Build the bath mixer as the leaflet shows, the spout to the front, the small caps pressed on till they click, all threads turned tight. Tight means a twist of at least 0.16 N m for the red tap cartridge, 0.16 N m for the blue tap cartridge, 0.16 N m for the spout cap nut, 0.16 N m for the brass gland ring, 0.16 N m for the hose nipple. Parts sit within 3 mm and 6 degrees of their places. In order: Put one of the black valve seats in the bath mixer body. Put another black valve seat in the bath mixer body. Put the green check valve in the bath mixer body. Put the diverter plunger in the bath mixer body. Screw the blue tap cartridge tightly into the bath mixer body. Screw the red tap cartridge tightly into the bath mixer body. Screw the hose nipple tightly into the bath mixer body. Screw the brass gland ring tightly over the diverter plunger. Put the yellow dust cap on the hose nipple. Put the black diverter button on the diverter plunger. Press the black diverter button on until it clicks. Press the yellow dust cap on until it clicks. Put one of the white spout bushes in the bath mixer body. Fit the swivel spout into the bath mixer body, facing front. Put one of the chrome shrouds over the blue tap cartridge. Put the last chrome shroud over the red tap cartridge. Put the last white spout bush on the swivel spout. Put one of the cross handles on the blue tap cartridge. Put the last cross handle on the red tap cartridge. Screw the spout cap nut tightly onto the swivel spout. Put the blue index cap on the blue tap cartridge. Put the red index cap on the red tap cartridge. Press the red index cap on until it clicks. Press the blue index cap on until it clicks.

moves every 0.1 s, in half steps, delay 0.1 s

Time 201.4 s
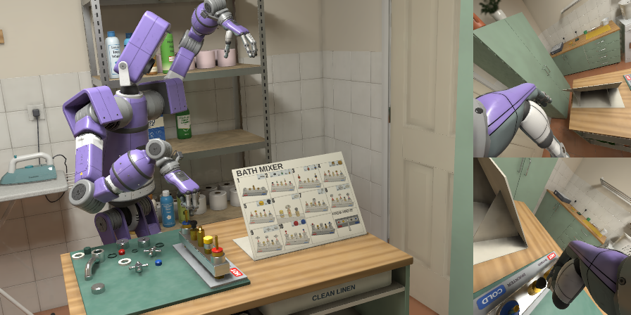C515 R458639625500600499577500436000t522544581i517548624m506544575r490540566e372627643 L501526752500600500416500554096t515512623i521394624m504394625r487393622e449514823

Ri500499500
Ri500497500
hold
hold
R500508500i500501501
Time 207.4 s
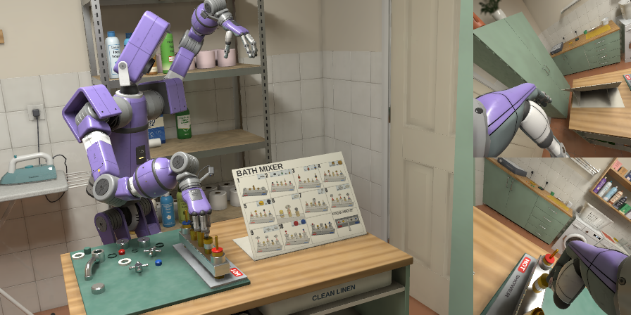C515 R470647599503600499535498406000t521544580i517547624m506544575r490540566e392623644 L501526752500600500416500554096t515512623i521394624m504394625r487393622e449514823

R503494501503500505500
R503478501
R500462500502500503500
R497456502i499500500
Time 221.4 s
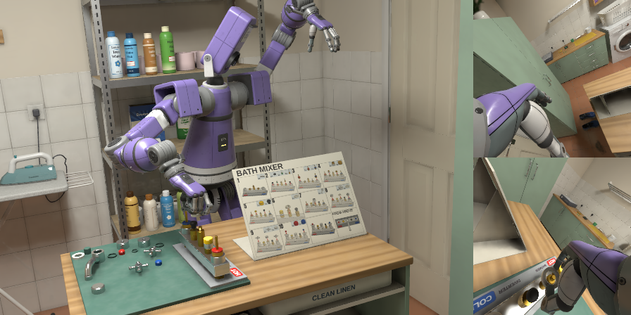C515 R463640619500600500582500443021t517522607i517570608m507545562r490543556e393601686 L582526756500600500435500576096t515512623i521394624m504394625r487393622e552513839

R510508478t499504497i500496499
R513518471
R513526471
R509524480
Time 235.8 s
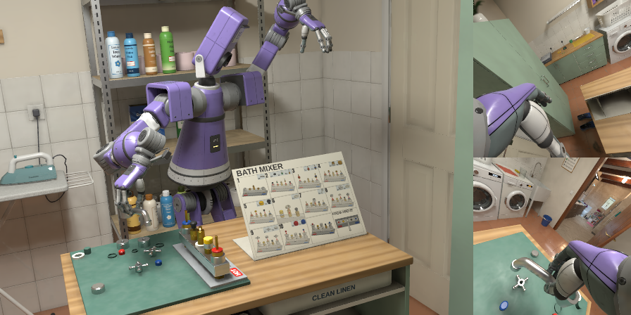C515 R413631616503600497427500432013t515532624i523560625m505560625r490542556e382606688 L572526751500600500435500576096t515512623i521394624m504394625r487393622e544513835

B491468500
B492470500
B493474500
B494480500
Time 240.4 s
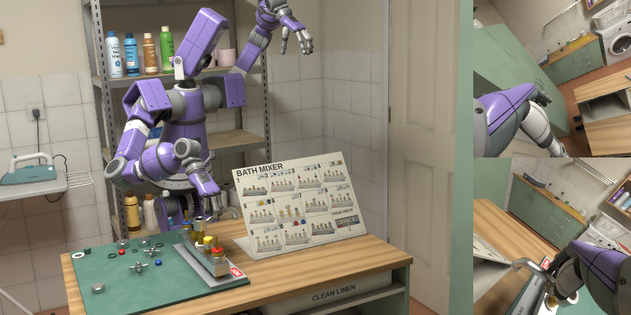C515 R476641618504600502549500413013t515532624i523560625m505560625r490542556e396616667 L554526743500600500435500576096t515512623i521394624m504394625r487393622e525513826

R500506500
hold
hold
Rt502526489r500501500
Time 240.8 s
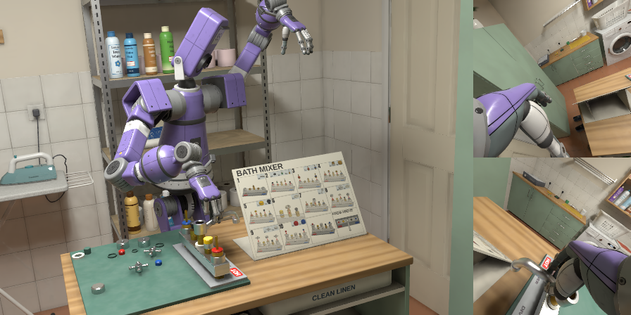C515 R476643618504600502549500413013t515532624i523560625m505560625r490542556e396617668 L554526743500600500435500576096t515512623i521394624m504394625r487393622e525513826

hold
R500502500
R500506500
R500514500
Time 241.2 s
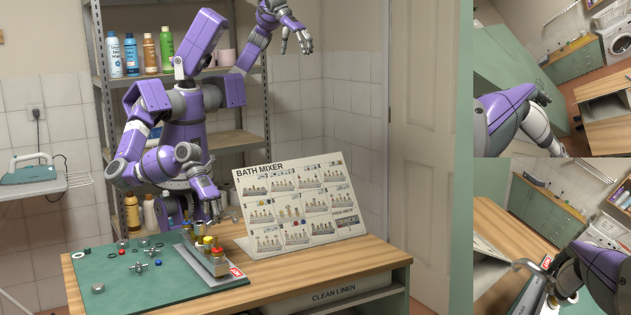C515 R476643618504600502549500413013t514532624i523560625m505560625r490543556e396617668 L554526743500600500435500576096t515512623i521394624m504394625r487393622e525513826

R500520500e496500500
R500524500501500502500
R500524500
R500522500
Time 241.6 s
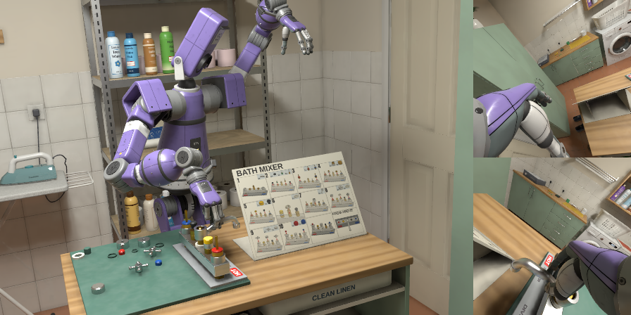C515 R476648618503600503549501413013t514532624i523560625m505560625r490543556e395618668 L554526743500600500435500576096t515512623i521394624m504394625r487393622e525513826

R500516500
R500508500
R500504500
hold
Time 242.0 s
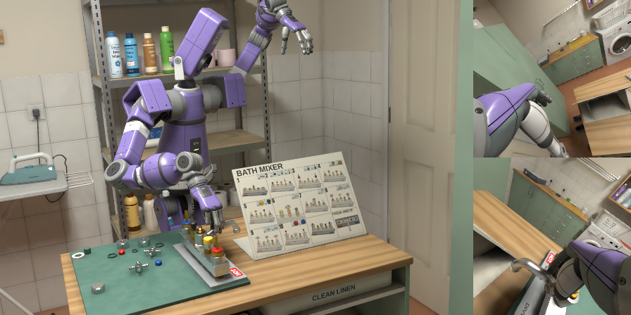C515 R476651618503600503549501413013t514532624i523560625m505560625r490543556e395619669 L554526743500600500435500576096t515512623i521394624m504394625r487393622e525513826

hold
hold
R500500500498498501500t502514496i499492498m500494498
Rt501500500i500499500m500499500
R500498500497500502500t500499500i500501500m500501500
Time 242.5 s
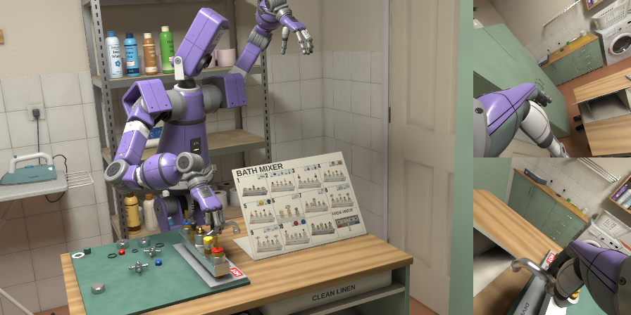C515 R476652618503600502550500413014t514532624i523560626m505560625r490543556e395619669 L554526743500600500435500576096t515512623i521394624m504394625r487393622e525513826

R500496500t500499500i500501500m500502500
R500494500499500503500t499499499i500502499m500503499
R501492502499500503500t500498500i500503500m500503500
R501484502t500493500i500509499m500508500r500498504
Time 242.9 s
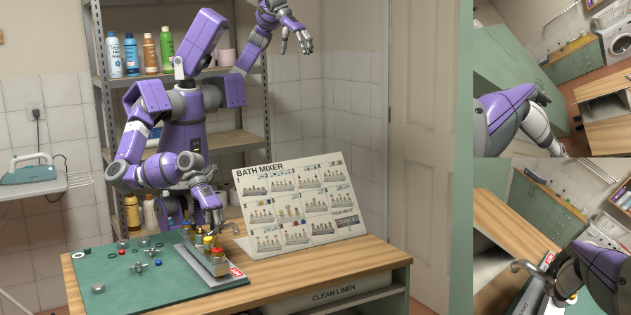C515 R476651618501600501550500413018t514530624i523562625m505563624r490543556e395619669 L554526743500600500435500576096t515512623i521394624m504394625r487393622e525513826

R498472501498500501500t501497501i500504500m501503501r500499505
R492456502498498501500t501493501i500507500m501507501r500499505
R482448509499494503500t501490500i500510500m501510500r500499505
R452456525500484500500t500490500i500511500m500511500r500499505
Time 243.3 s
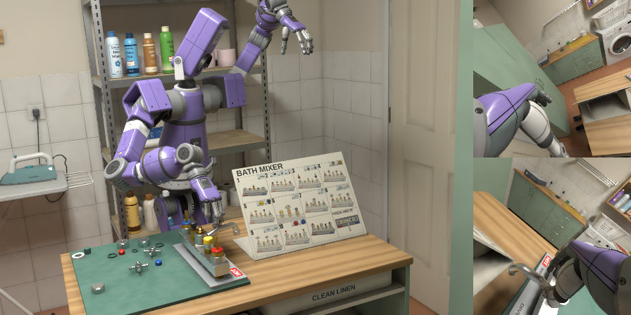C515 R475643619500600499551499414031t515523625i523570625m506569625r490542561e395617667 L554526743500600500435500576096t515512623i521394624m504394625r487393622e525513826

R421474539500472500500r500499504
R401496549500466500500
R397510554501464502500
R421514544503472501500e390410528
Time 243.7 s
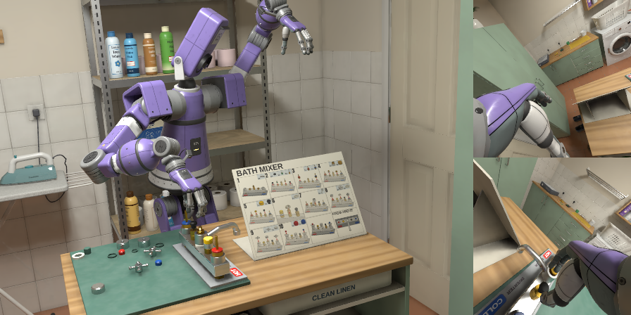C515 R457639628500600498567499426049t515515625i523579625m506579625r490541566e375609670 L554526743500600500435500576096t515512623i521394624m504394625r487393622e525513826

R446510531502480499500e424410518
R458508523502484499500e446418515
R460508522501484502500e459450521
R458510523501484502500e466502537
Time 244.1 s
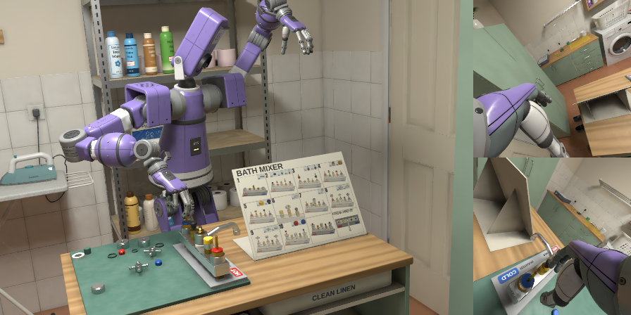C515 R445641635500600499578499437049t515515625i523579625m506579625r490541566e357591676 L554526743500600500435500576096t515512623i521394624m504394625r487393622e525513826

R442510531502478499500e461554574
R416514542502470499500e454568604
R398522549501466502500
R394526553499464503500
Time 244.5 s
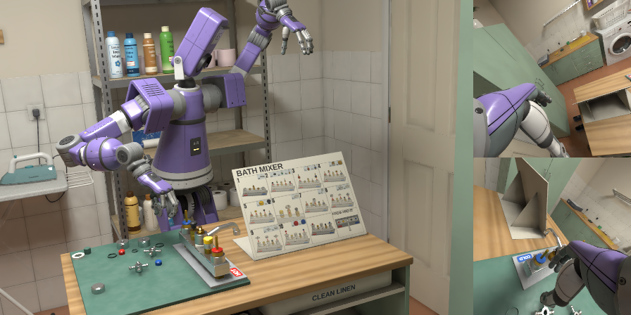C515 R430644643501600500588499453050t515515625i523579625m506579625r490541566e348598691 L554526743500600500435500576096t515512623i521394624m504394625r487393622e525513826

R407544548498468501500
R430568536501476502500
R454578524501484502500
R479568511501492502500
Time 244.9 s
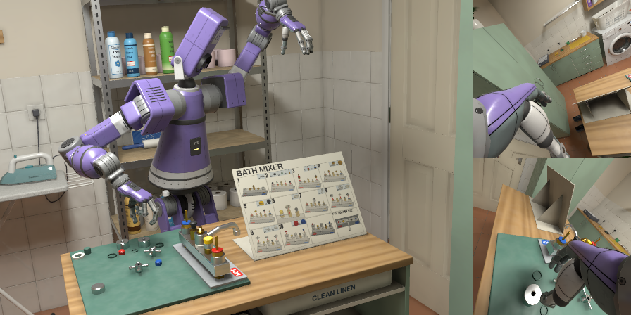C515 R412655652501600499596499473050t515515625i523579625m506579625r490541566e342604712 L554526743500600500435500576096t515512623i521394624m504394625r487393622e525513826

R493548504501496502500
R500526500
R500512500500500500500
hold
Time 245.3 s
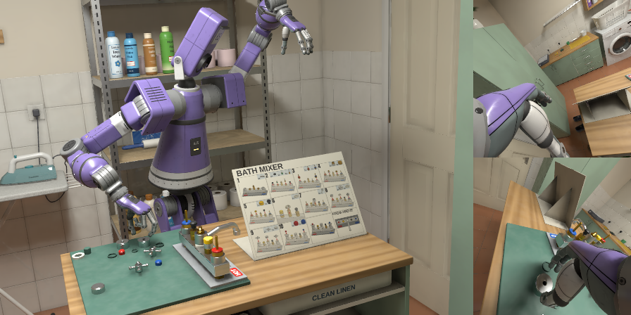C515 R411664653500600500597500476050t515515625i523579625m506579625r490541566e343606714 L554526743500600500435500576096t515512623i521394624m504394625r487393622e525513826

R500502500
hold
hold
hold
R502504499500506500500
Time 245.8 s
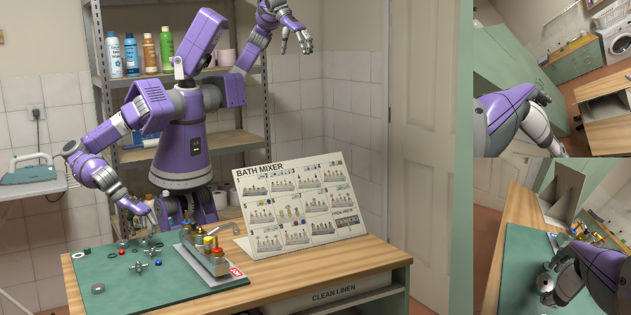C515 R411665653500600500597500476050t515515625i523579625m506579625r490541566e343607714 L554526743500600500435500576096t515512623i521394624m504394625r487393622e525513826

R502512499500510500500
R502522499500512500500
R500528500500510500500
R500524500500506500500
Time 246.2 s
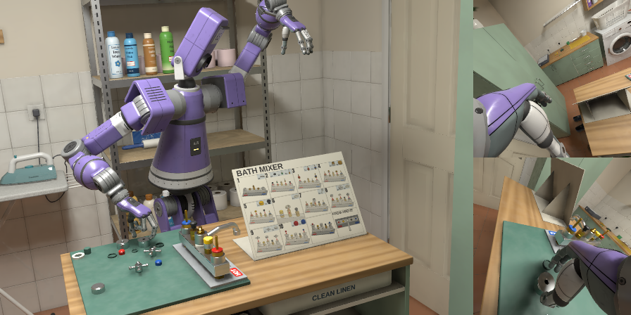C515 R411668653500600500595500470050t515515625i523579625m506579625r490541566e343608716 L554526743500600500435500576096t515512623i521394624m504394625r487393622e525513826

R501516502t500504500i500497500m500497500
R500508500t500506500i500495500m500495500
R500504500t500506500m500495500
Rt500505500i500495500m500495500
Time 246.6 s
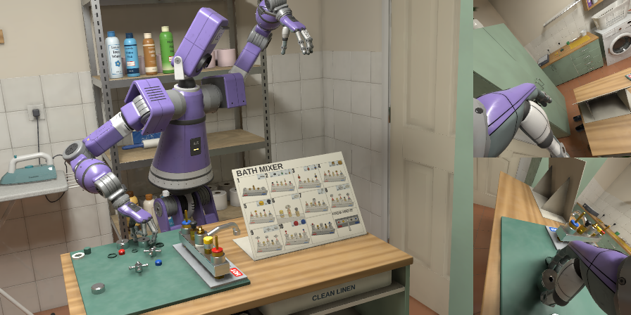C515 R411671653500600500594500467044t515518625i523577625m506576625r490541566e344610716 L554526743500600500435500576096t515512623i521394624m504394625r487393622e525513826

Rt500505500i500495500m500495500
Rt500500499i500495500m500495500
Rt500502500i500499500m500499500
Rt501508498i500498499m500498499r500500499
Rt501514497i500497499m500498498r500500497
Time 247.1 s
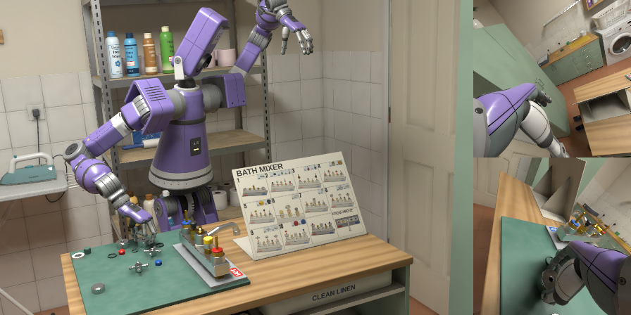C515 R411672653500600500594500467038t515519625i523572626m506571626r490541566e344610716 L554526743500600500435500576096t515512623i521394624m504394625r487393622e525513826

Ri500496499m500496498
Ri499494499m500494498r500500497
Ri499493499r500500497
hold
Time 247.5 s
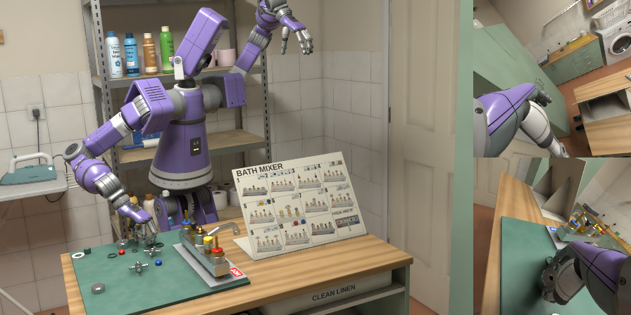C515 R411672653500600500594500467035t515523624i524573625m506572625r490541562e344610716 L554526743500600500435500576096t515512623i521394624m504394625r487393622e525513826

Rr500500497
R500494500
R500488500500504500500t501511498r500501497
R505476497500510500500
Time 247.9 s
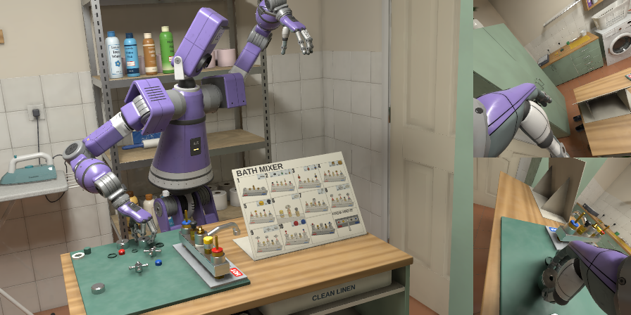C515 R411671653500600500594500467035t515522624i524573625m506572625r490541559e344610716 L554526743500600500435500576096t515512623i521394624m504394625r487393622e525513826

R512462493500514500500
R519450488500522500500r500501498
R524444485500528500500
R526440482500532500500
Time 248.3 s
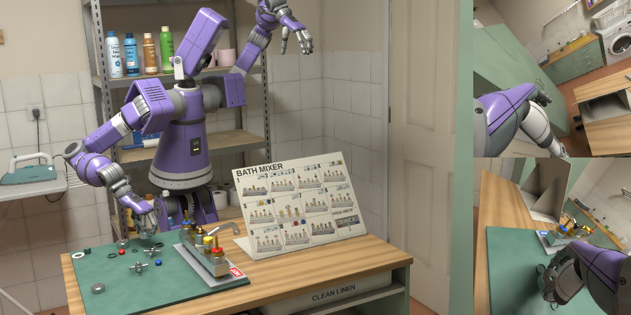C515 R414662651500600500589500454035t515522624i524573625m506572625r490542556e344609716 L554526743500600500435500576096t515512623i521394624m504394625r487393622e525513826

R530436479500534500500
R531438478500536500500
R530438479500536500500
R529440482500534500500
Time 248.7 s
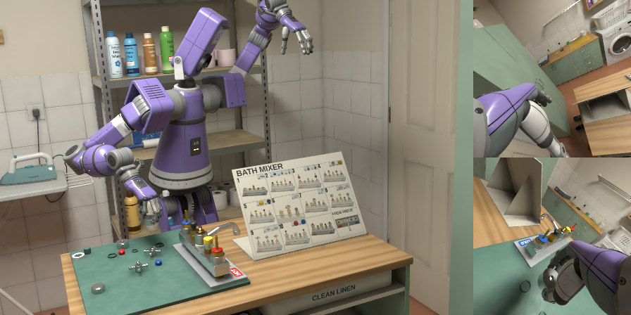C515 R421648646500600500574500432035t515522624i524573625m506572625r490542556e346611711 L554526743500600500435500576096t515512623i521394624m504394625r487393622e525513826

R527444483500532500500
R521454485500526500500
R516466488500518500500
R510478494500512500500
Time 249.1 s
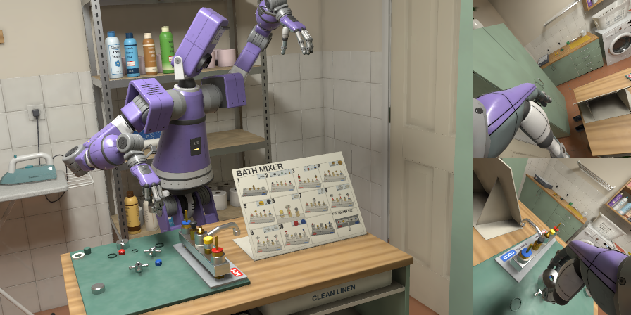C515 R426637643500600500557500418035t515522624i524573625m506572625r490542556e349610700 L554526743500600500435500576096t515512623i521394624m504394625r487393622e525513826

R507486496500508500500
R503494498
R502498499
hold
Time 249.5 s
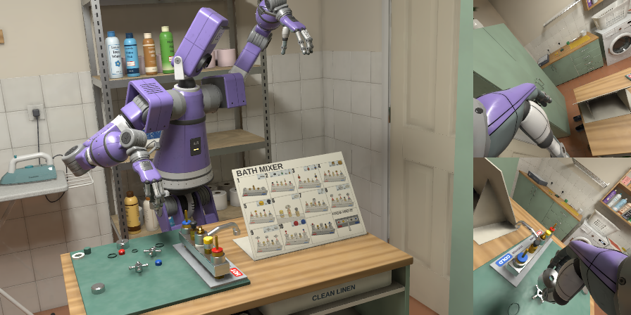C515 R427634642499600500553500415035t515522624i524573625m506572625r490542556e351608696 L554526743500600500435500576096t515512623i521394624m504394625r487393622e525513826

hold
B500501500
B502506500
R501498502500502500500 B504513499
B506521499
B507526499
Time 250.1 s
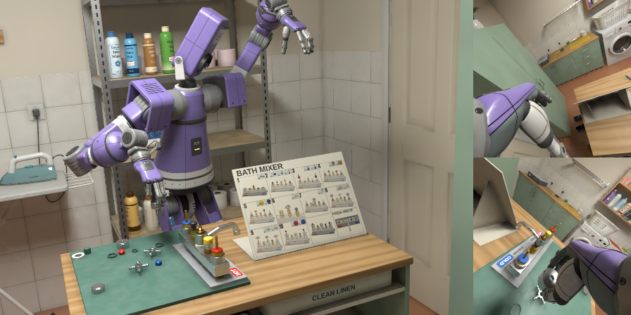C515 R429634643500600500553500415035t515522624i524573625m506572625r490542556e353608697 L556526743500600500435500576096t515512623i521394624m504394625r487393622e527513827

B507526498
R500500500 B506521498
B504513499
hold
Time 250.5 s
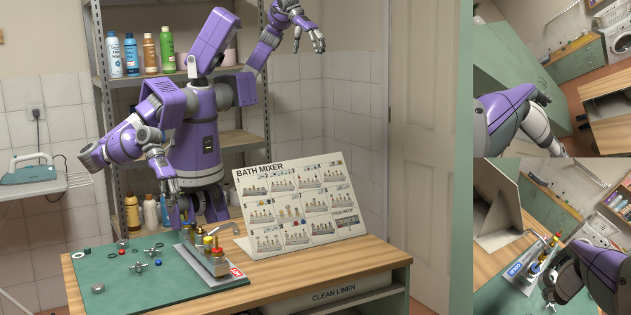C515 R440634648499600500552500415035t515522624i524573625m506572625r490542556e363608702 L567526749500600500435500576096t515512623i521394624m504394625r487393622e538513832

hold
hold
hold
hold
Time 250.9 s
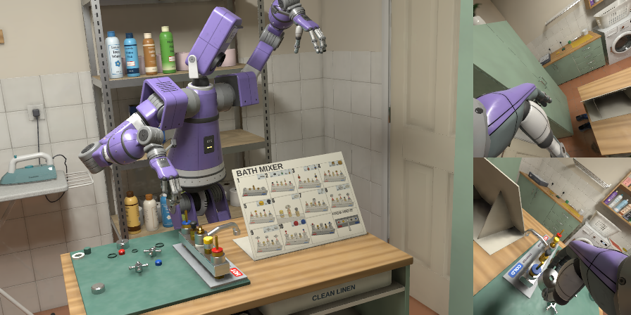C515 R440634648500600500552500415035t515522624i524573625m506572625r490542556e364608703 L567526748500600500435500576096t515512623i521394624m504394625r487393622e539513832

hold
hold
hold
hold
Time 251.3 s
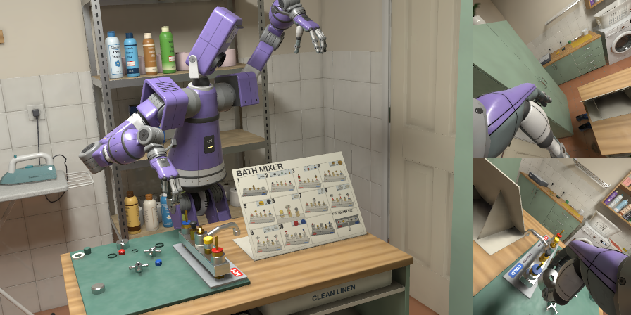C515 R440634648499600500552500415035t515522624i524573625m506572625r490542556e364608703 L568526748500600500435500576096t515512623i521394624m504394625r487393622e539513832

hold
R505498497500506500500
R510498494500512500500
R517498490500518500500
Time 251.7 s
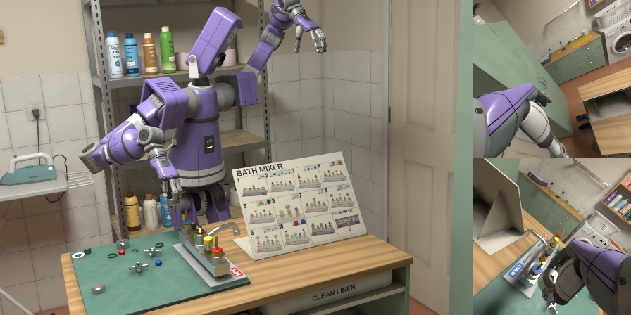C515 R440634648500600500550500414035t515522624i524573625m506572625r490542556e364608702 L568526748500600500435500576096t515512623i521394624m504394625r487393622e539513832

R522498486500522500500
R526498484500528500500
R527500483500530500500
R526500482500530500500
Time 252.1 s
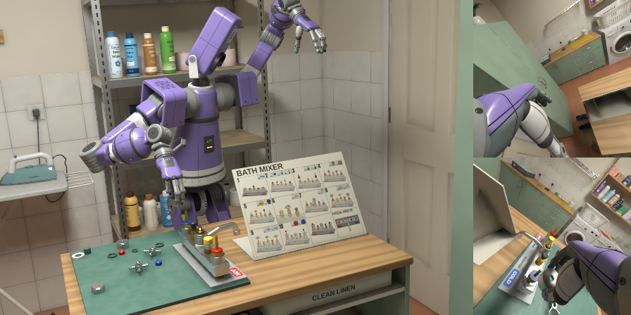C515 R445634645499600500535500406035t515522624i524573625m506572625r490542556e368605693 L567526748500600500435500576096t515512623i521394624m504394625r487393622e539513832

R523502484499528498500
R520504487499524498500t502511499r500501500
R516506492500516500500
R509506495500510500500
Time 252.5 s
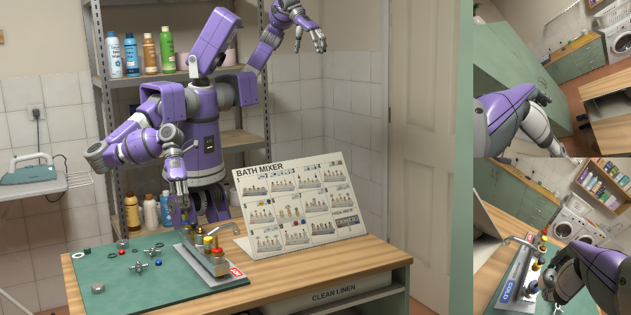C515 R450634642500600500515500401035t515522624i524573625m506572625r490543556e375605685 L567526748500600500435500576096t515512623i521394624m504394625r487393622e539513832

R503506498
R502504499
R500502500
R500502500
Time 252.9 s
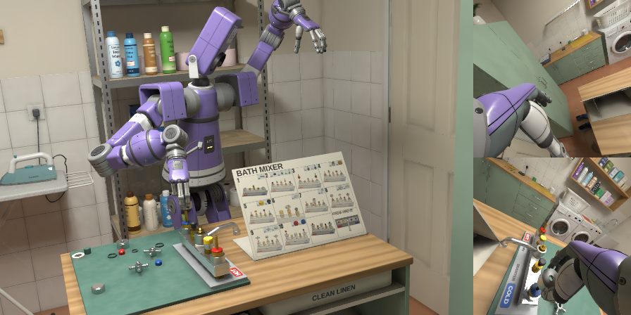C515 R451635641500600500510500401035t516522625i524573625m506571625r490543556e378607684 L567526748500600500435500576096t515512623i521394624m504394625r487393622e539513832

hold
hold
hold
R498506501
R498516501
